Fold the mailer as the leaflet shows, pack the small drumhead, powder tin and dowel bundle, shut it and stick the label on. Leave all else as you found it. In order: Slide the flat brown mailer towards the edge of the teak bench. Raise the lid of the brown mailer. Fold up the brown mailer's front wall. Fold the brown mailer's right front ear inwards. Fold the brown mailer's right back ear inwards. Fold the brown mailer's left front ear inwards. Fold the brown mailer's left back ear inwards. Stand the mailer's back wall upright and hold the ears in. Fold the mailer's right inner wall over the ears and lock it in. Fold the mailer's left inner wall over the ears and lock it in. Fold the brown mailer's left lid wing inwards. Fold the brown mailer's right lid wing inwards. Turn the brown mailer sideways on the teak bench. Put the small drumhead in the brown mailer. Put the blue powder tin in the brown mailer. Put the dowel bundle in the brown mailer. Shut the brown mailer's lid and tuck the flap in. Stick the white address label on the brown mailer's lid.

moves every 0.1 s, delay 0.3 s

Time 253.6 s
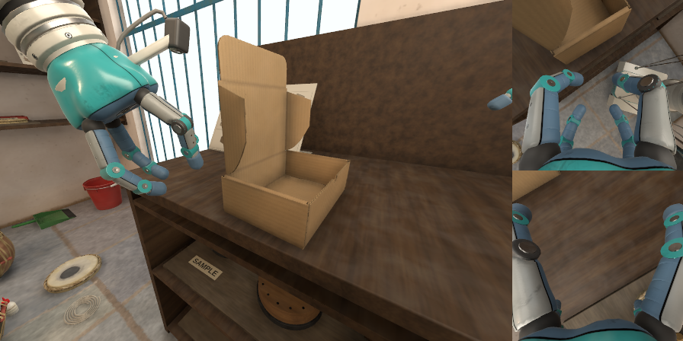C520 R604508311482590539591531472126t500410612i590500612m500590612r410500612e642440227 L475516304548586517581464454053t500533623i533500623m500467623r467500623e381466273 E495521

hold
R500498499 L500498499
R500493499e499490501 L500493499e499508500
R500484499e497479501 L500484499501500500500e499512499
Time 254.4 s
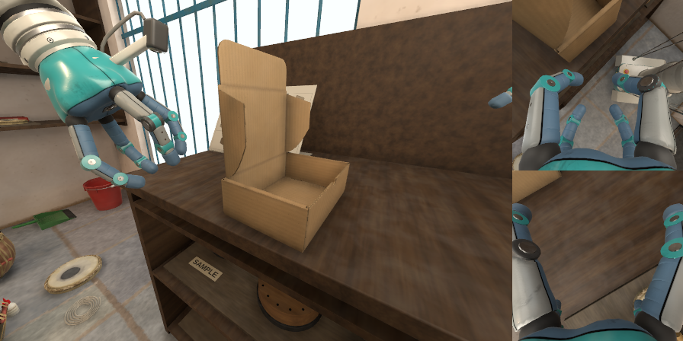C520 R604507311482590539591531472126t500410612i590500612m500590612r410500612e641437226 L470516306550586511574464443053t500533623i533500623m500467623r467500623e378472270 E495521

R500497500 Le503511500
hold
hold
hold
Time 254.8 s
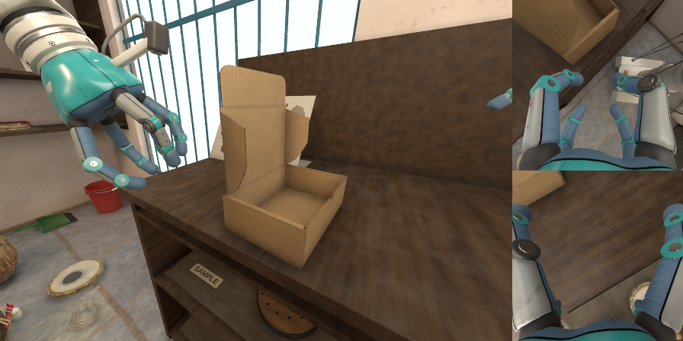C520 R604509311482590539591530472126t500410612i590500612m500590612r410500612e641438227 L470517306550586511574464443053t500533623i533500623m500467623r467500623e379483270 E495520

R515503494496511501500
R529508490493521502500
R535510488491525502500
R536510488491525502500
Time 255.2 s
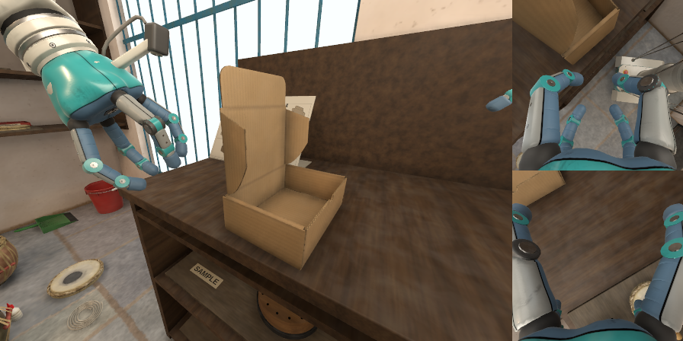C520 R604509311482590539591531471126t500410612i590500612m500590612r410500612e640437227 L470517306550586511574464443053t500533623i533500623m500467623r467500623e379483270 E495521

R536510489491525502500
R536510489491525502500
R535510489491525502500
R536509490491525502500
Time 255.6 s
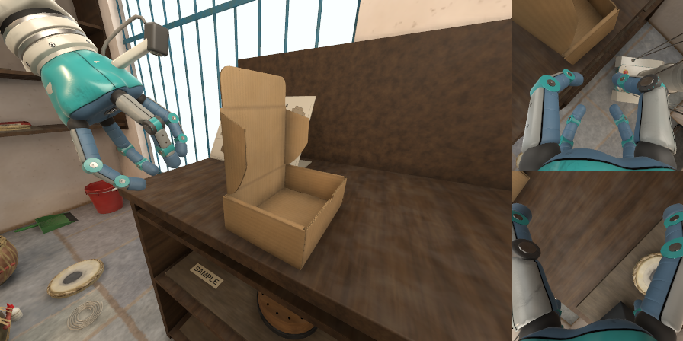C520 R620514306492595532572527436126t500410612i590500612m500590612r410500612e638433225 L470517306550586511574464443053t500533623i533500623m500467623r467500623e379483270 E495521

R536510490491525502500
R537510491491524502500
R538510492491524502500
R537511492491525502500
